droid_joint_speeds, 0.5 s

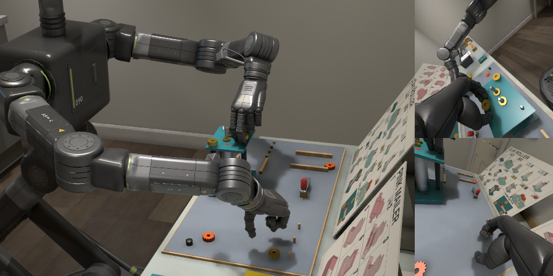R joints 85 36 -88 53 119 -59 -42, 626 -220 55, -14 12 -98, 63 78 1, 37, tips 15 21 124, 23 73 125, 6 73 126, -10 40 66, -22 39 60. L joints 80 19 -58 75 94 -84 -42, 522 6 170, 0 0 -100, 8 100 0, 31, tips 15 -24 124, 24 -70 125, 6 -69 126, -10 -40 66, -21 -39 60. Torso joints 252. Base. Camera 895 -1253 821, -31 84 -45, 94 32 -6

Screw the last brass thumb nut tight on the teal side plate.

[-0.01, -0.25, 0.13, -0.62, 0.00, -0.25, -0.80, 0.61, 0.000, 0.000, 0.000, 0.000, 0.000, 0.000, 0.000, 0.000, 0.000, 0.000, 0.000, 0.000, 0.000, 0.000, 0.000, 0.00, 0.00, 0.00, 0.00, 0.00, 0.00, 0.00, 0.68, 0.000, 0.000, 0.000, 0.000, 0.000, 0.000, 0.000, 0.000, 0.000, 0.000, 0.000, 0.000, 0.000, 0.000, 0.000, 0.000, 0.000, 0.000, 0.000]
